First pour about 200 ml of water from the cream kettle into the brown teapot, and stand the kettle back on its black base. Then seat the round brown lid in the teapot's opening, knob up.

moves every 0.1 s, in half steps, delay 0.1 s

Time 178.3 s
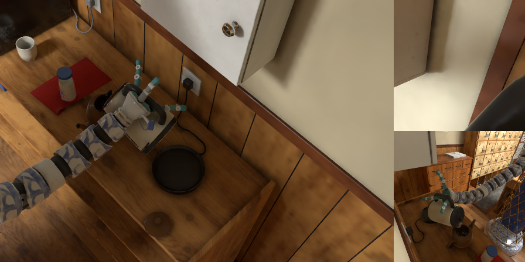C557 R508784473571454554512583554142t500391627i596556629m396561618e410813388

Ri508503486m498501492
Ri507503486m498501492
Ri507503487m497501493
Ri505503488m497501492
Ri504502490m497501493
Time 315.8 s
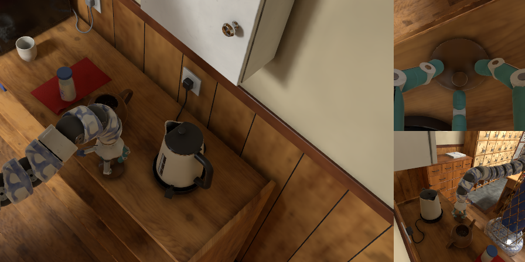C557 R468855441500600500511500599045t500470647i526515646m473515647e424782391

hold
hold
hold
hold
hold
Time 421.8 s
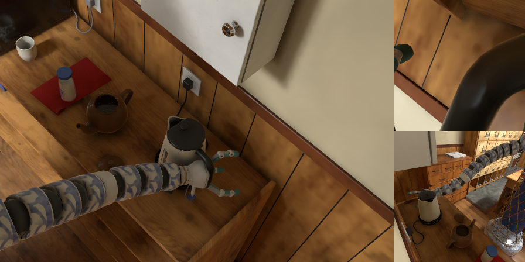C557 R563836427594521525476492597114t500434647i556532647m445532646e451786375

R494492505500492482500t500506500i496498500m503498500e458588498
R490494504498492483500t500498500i497498500m506497500
R490496504498492483500t500507501i485492500m517490500
R490496501499490484500t500518500i473484497m527484497
R490496501499490484500t500523499i473485496m526485496
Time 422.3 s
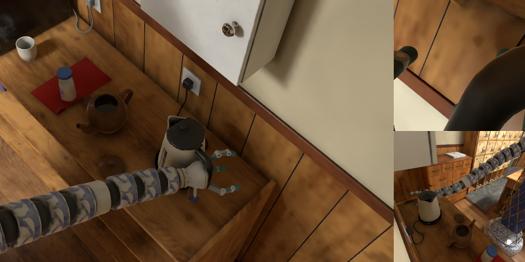C557 R563834428594511531469495595084t500443648i541524647m460523647e443801375

R490498504501490486500t500497499i511506500m487507500e495530494
R494492505501490486500m479512501e513504488
R493496507501490489500m478513502e525488483
R493496507502488490500e535474477
R494494505500488492500e538468477
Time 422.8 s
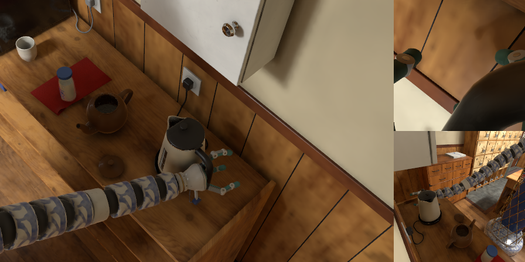C557 R562834429592503538462498593101t500441647i551529647m449529647e443804372

R493496504
hold
R496496501
R497494500500498500500t500508500i496498500m505497500
Rt500514500i490495500m510494500
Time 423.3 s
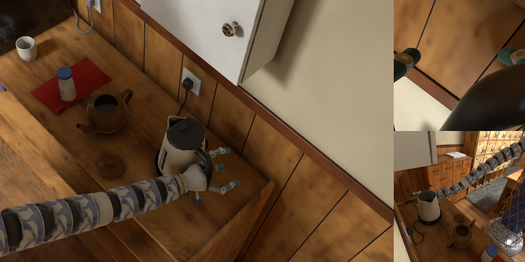C557 R561834430591501541459499591103t500441647i552530647m449530647e446801370

Ri490495500
R497496500t500507500i490494500m510494500
Ri490494500m510494500
Rt500505500i494496500m506496500
Rt500508499i492496499m507496499
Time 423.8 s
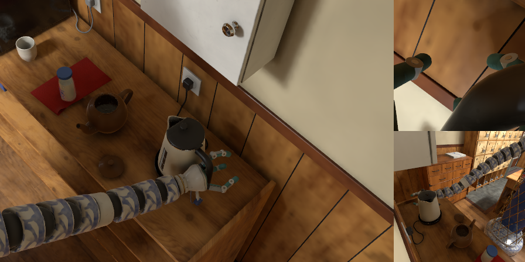C557 R561834430591501542458499591071t500455647i537521647m464521647e447800370

Rt500504500i496498500m504498500
Rt500505500i497498500
Rt500508498i489494497m511494497
Rt500504500i496497500m504498500
Rt500511500i490494500m510494500
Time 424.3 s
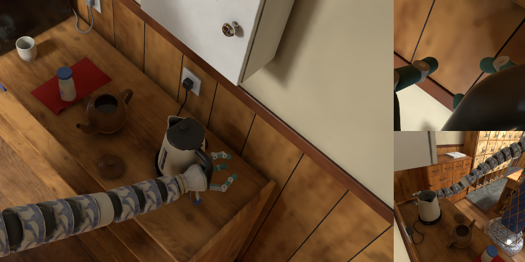C557 R561834430591501542458499591049t500465645i527516645m473516645e447800370

Rt500510501i492495501m508495501
Rt500511500i490494500m509494500
Rt500512500i490494500m510494500
Rt500512500i491495500m509495500
Rt500504499i494497498m506497498
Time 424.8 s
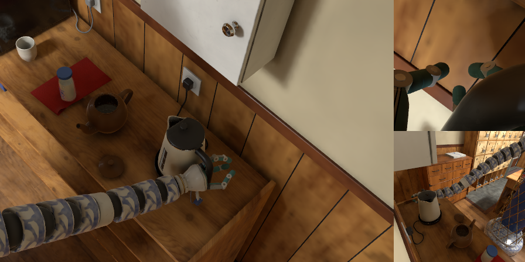C557 R561834430591501542458499591021t500481647i516509647m484509647e447800370

Rt500512494i483490491m517491491
Rt500503499i496498498m504498498
Rt500510497i490494495m510494495
Rt500512494i486492491m514492491
Rt500497501i502502502m497502502
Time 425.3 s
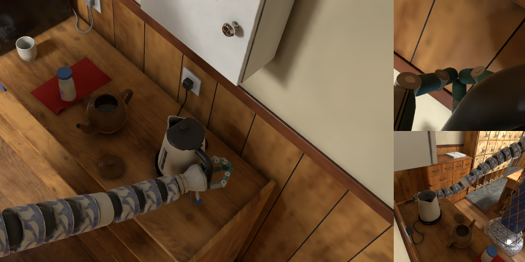C557 R561834430591501542458499591000t500491643i506503642m494503642e447800370

Rt500497502i501501502m498501502
Rt500495503i504503503m495504503
Rt500501500i499500500m501500500
Rt500498501i504503502m496503502
Rt500499501m497502502
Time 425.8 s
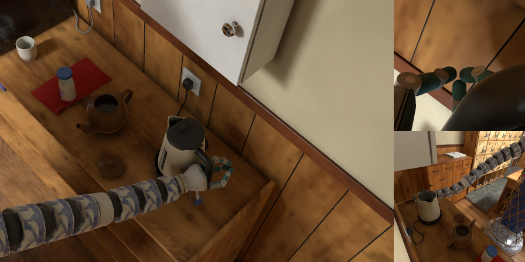C557 R561834430591501542458499591005t500488645i508504645m491505644e447800370

hold
Rt500499501
hold
hold
hold
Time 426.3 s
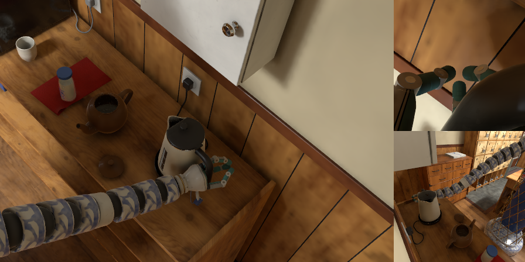C557 R561834430591501542458499591011t500486647i511507646m488507646e447800370

hold
hold
hold
hold
hold
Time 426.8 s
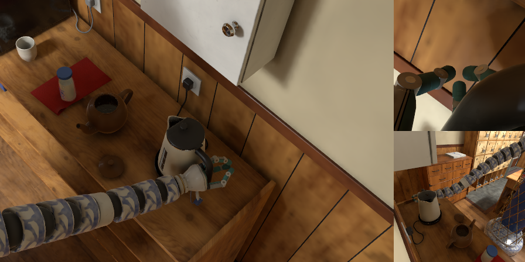C557 R561834430591501542458499591011t500486647i511507646m488507646e447800370

hold
hold
hold
hold
hold
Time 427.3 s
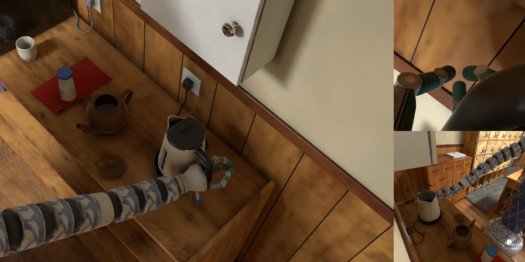C557 R561834430591501542458499591011t500486647i511507646m488507646e447800370

hold
hold
hold
hold
hold
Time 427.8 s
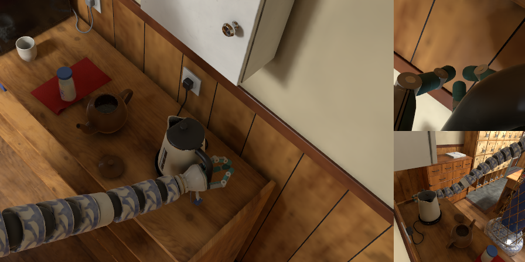C557 R561834430591501542458499591011t500486647i511507646m488507646e447800370

hold
hold
hold
hold
hold
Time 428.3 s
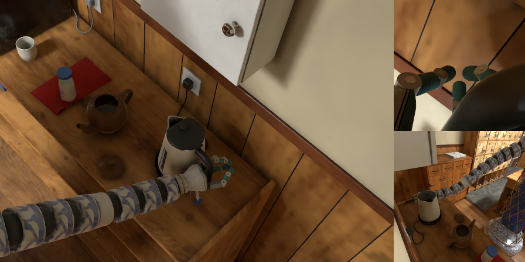C557 R561834430591501542458499591011t500486647i511507646m488507646e447800370

hold
hold
R496496498e505488509
R489498497500502497500e497496505
R479498495499502496500
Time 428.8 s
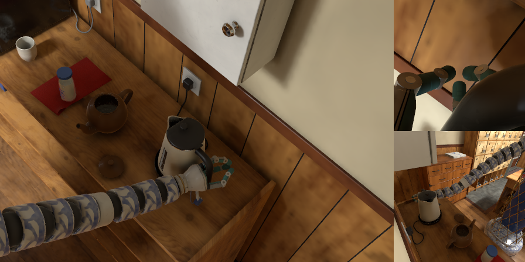C557 R561834430591501542458499591011t500486647i511507646m488507646e447800370

R472502490
R471496488
R468496488
R465496488
R465498485
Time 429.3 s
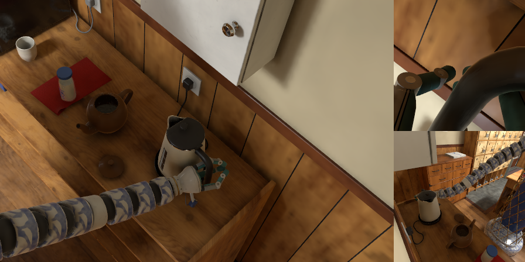C557 R556834427591500541459500591011t500486647i511507646m488507646e442802366

R470494487t500494500i506503500m494503500
R472496487t500482500i516509500m484509500
R477496489t500479500i519511500m481511500
R479496495
R485498495
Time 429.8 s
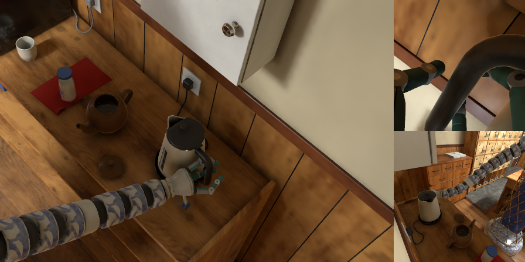C557 R551834425591500541459500591049t500466647i527516646m472516646e438802362

R487498498500500500500i505502500
hold
R493498498i503501501
Ri503501501
R493498498
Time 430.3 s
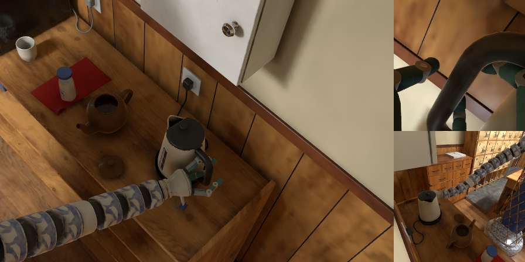C557 R550834425591500541459500591056t500464647i531519647m469518646e437802361

Rm499500501
hold
R495498497i502499500
R495498497m501500500
R492498497
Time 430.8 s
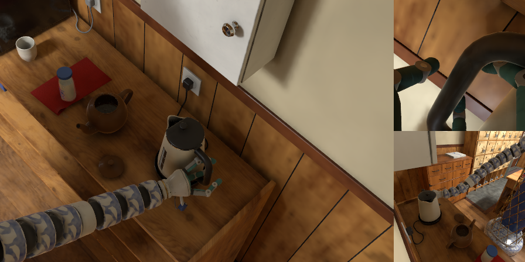C557 R549834424591500541459500591057t500464647i531519647m468518647e437802361

R486498494
R478498490
R464496484i503499500
R454494479e481490461
R443494473i503499500e482482449
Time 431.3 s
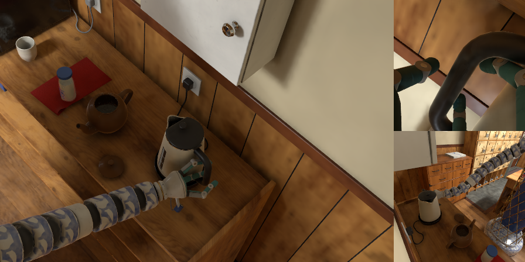C557 R544834422591500540460500591057t500464647i532518647m468518647e434801357

R436494474i501500500
R449494479i499500500
Ri498501500
hold
R496498498
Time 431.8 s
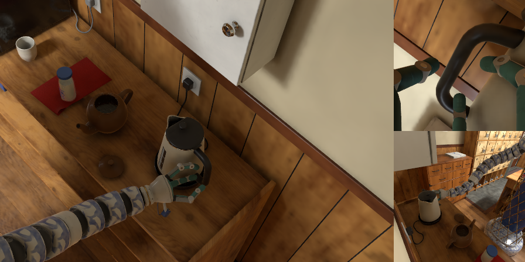C557 R536834419591500541459500591057t500464647i532518647m469518647e432797350

hold
hold
hold
hold
hold
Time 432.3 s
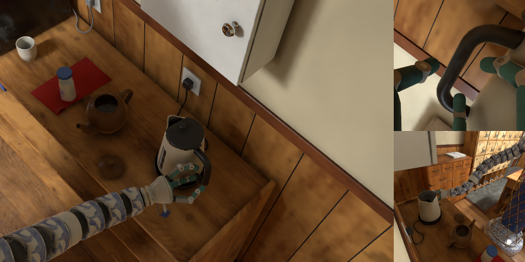C557 R536834418591500541459500591057t500464647i532518647m469518647e432797349

R497496503
hold
hold
hold
hold
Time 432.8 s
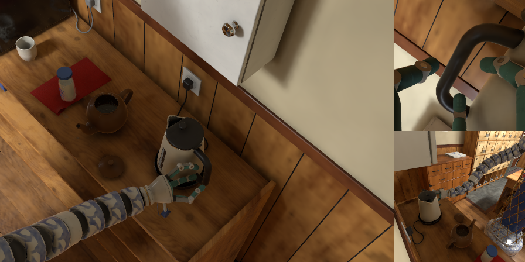C557 R536834419591500541459500591057t500464647i532518647m469518647e432797350

hold
hold
hold
hold
R497498500
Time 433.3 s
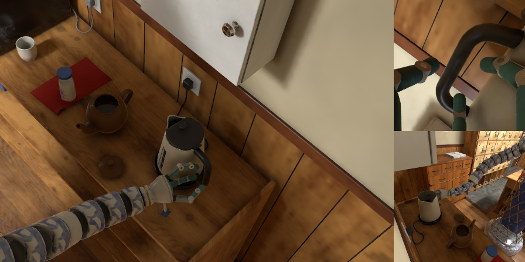C557 R536834419591500541459500591057t500464647i532518647m469518647e432797350

Re500500506
hold
R497498500e499496511
Re499496514
Re496492517
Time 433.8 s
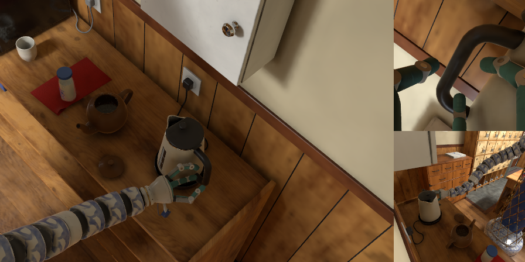C557 R536833419591500541459500591057t500464647i532518647m469518647e432796351

Re495492518
Re493492519
Re493494519
Re493494519
R496498501e492496518
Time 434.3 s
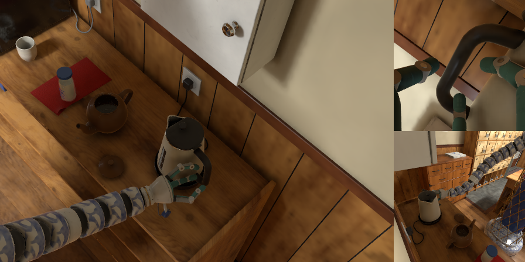C557 R536834419591500541459500591057t500464647i532518647m469518647e431794354

R496496501e492496515
Re495498512
hold
hold
hold
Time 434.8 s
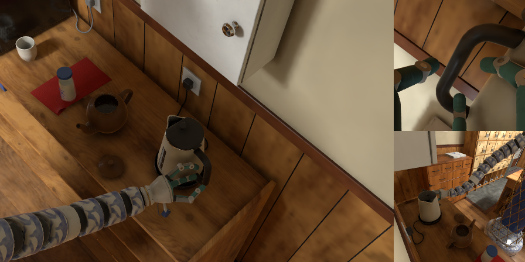C557 R536834419591500541459500591057t500464647i532518647m469518647e430793356

R497496500
hold
hold
hold
hold
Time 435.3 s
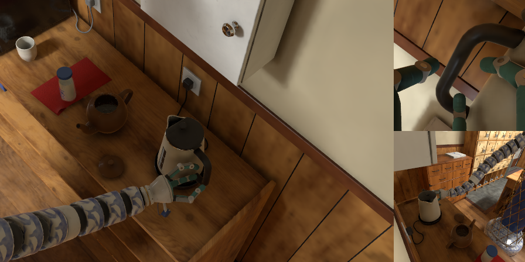C557 R536834419591500541459500591057t500464647i532518647m469518647e430793356

hold
hold
hold
hold
hold
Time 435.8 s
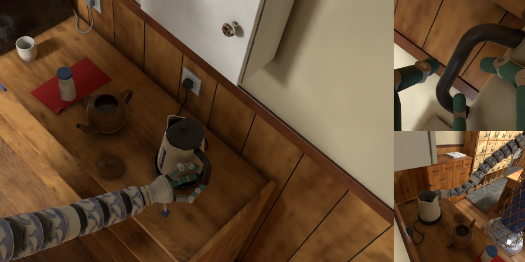C557 R536834419591500541459500591057t500464647i532518647m469518647e430793356

hold
hold
hold
hold
hold
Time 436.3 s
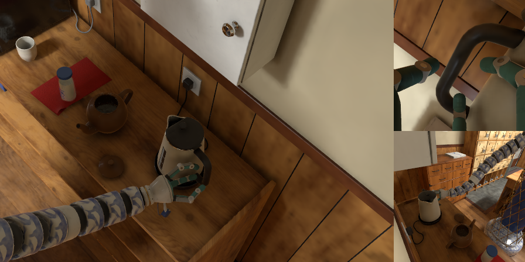C557 R536834419591500541459500591057t500464647i532518647m469518647e430793356

hold
hold
hold
hold
hold
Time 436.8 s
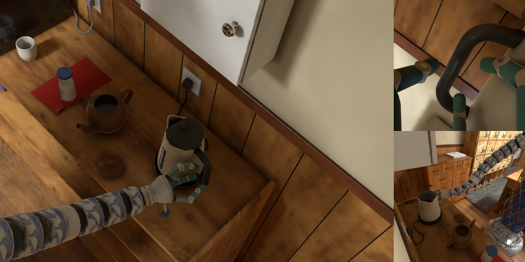C557 R536834419591500541459500591057t500464647i532518647m469518647e430793356

hold
hold
hold
hold
hold
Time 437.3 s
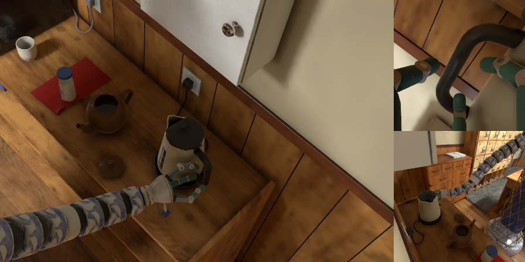C557 R536834419591500541459500591057t500464647i532518647m469518647e430793356

hold
hold
hold
hold
R483494493
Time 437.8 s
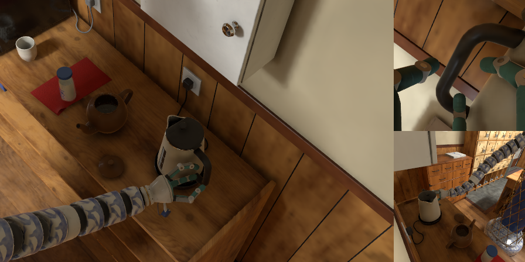C557 R536834419591500541459500591057t500464647i532518647m469518647e430793356

R468490485
R456482472501500501500
R451474463
R472468445504496507500
R503466425503492516500
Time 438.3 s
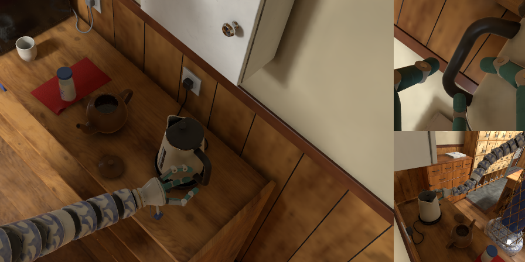C557 R529830414591501541459498591057t500464647i532518647m469518647e431786347

R530476414501490526500
R546492416494490532500t500502500i498498500m503498500
R546506432489490536500t500505500i495497500m505497500e539430441
R543516446486492539500
R535520461485494540500t500505500i495497500m505497500
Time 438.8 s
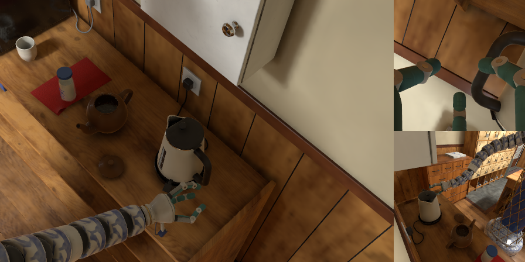C557 R536830400587519546455493589050t500467647i529517647m472517647e438772335

R529520469485494540500i498499500m502499500
R520518477483494542500t500507498i491495497m509494497
R512518484483494542500t500501499i498499499m502498499e538444501
R506512489485496540500t500507498i491495497m509494497
R502508493486496539500t500499501i501501501m500500501
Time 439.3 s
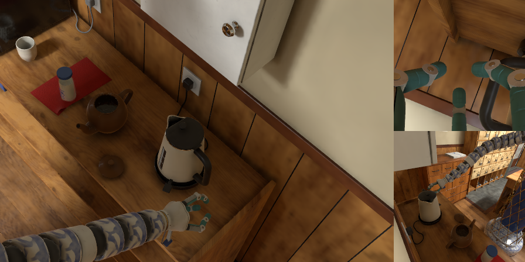C557 R542836394574549545454489588035t500474645i522513645m479512645e446759332

R494504500488496540500t500504500i495497499m505497499
R490502501489496542500t500497502i504502502m496503502
R481498506489498542500t500498501m496503501
R476496506489498542500
R468492507488498540500
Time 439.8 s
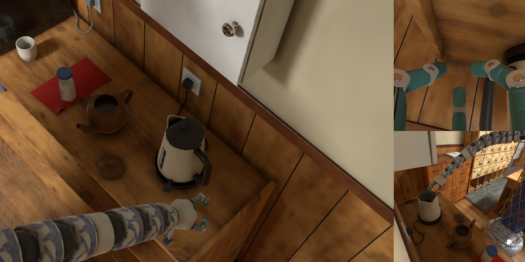C557 R539837394556571542456483588037t500473647i523513646m477513646e454746336

R463492509488500543500
R455488513488500543500
R453484513489502542500
R448484514488504540500
R441484515486504539500
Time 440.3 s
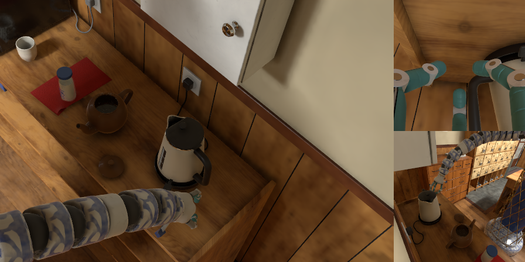C557 R530836396533588535463478590038t500473647i524513647m476514647e459736342

R434484519485506540500
R427484520484508539500
R419486527484510539500
R410490534482512537500
R401498545480512534500
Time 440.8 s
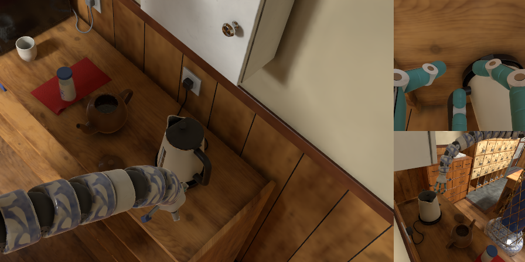C557 R515834400510597524474479594038t500473647i524513647m476514647e462728352

R398502554480512529500
R399506564480510523500
R404510570482508516500
R404514575484504512500
R406518578484502506500
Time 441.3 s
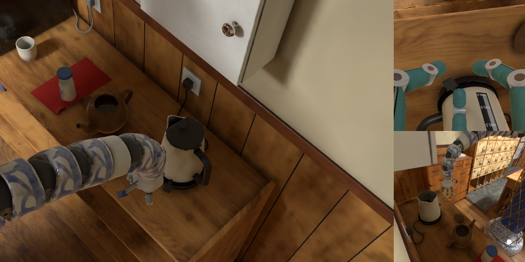C557 R495836412496599511484488598038t500473647i524513647m476514647e458724370

R409520581486502502500
R412520584487500498500
R417520584490500495500
R423518585492500494500
R435518577495502494500e459496593
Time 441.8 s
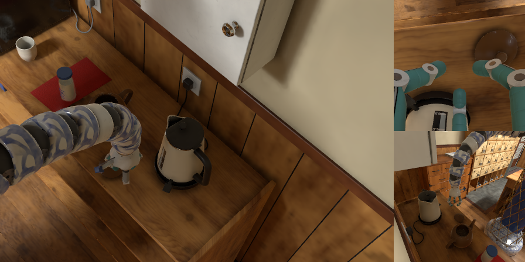C557 R477841429496600503484497599038t500473647i524513647m476514647e449724390

R442516568495504494500e462492590
R453512553
R462508542498502494500
R476504527
R485502513
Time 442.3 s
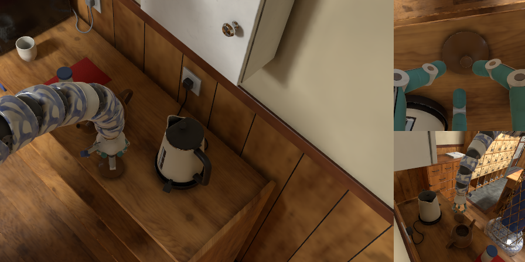C557 R469843440500600500486500599038t500473647i524513647m476514647e442723404

hold
hold
hold
R496498501
hold
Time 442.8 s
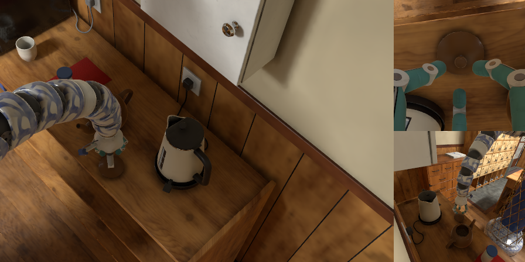C557 R468844440500600500486500599038t500473647i524513647m476514647e441723405

hold
hold
hold
hold
R497510500
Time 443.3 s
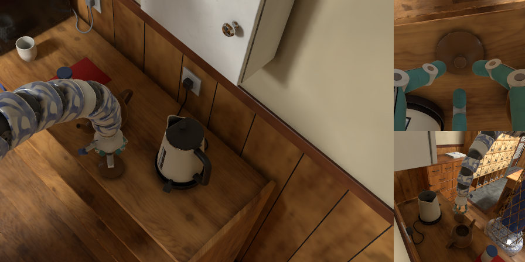C557 R468844441500600500486500599038t500473647i524513647m476514647e441723405

R497524500499502501500
R496536501
R497540500
R497538500
R499532499
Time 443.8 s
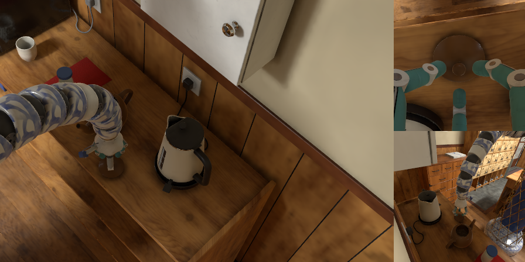C557 R468851441499600500487500599038t500473647i524513647m476514647e443728406

R497526500
R497520500
R497514500
hold
R497502500
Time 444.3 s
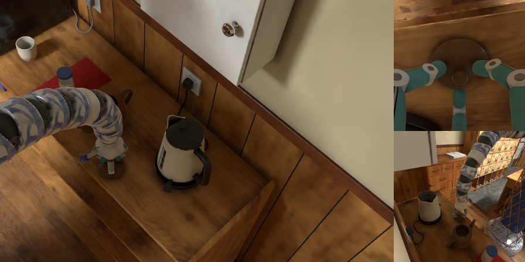C557 R468855441500600499487500599038t500473647i524513647m476514647e444732407

hold
Rt500505500i495498500m504497500
hold
Rt500505500i495498500
Rt500505500i495497500m504498500
